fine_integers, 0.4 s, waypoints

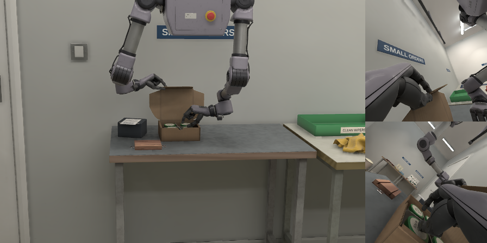R 237 1 85, 15 64 -75, -2 76 65, 11, tips 15 28 124, 22 66 125, 5 44 74, -11 40 66, -27 38 59. L 347 108 261, 0 -88 -48, -39 44 -80, 0, tips 16 -39 124, 21 -53 125, 5 -45 63, -12 -42 56, -28 -40 51. Base. Camera -2296 384 671, 97 -14 -22, -14 -99 1
23654,104,8503,557,28111,10383,1137,1510,2845,12394,2216,6596,12535,500,4368,7424,-1132,4030,6598,-2705,3764,5947,34666,10801,26092,5119,-24894,14696,0,1582,-3931,12392,2092,-5286,12521,500,-4496,6293,-1172,-4231,5593,-2762,-3958,5104,0,0,0

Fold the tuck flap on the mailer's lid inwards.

23559,-1,7975,547,28139,10328,3695,1256,249,12507,2172,6605,12532,500,4305,7381,-1135,3949,6541,-2694,3810,5933,35011,10758,23170,1263,-26588,15353,40,2094,-7791,10151,1789,-1661,9960,500,-4477,6337,-1151,-4162,5660,-2741,-3965,5097,-2,-1,-1
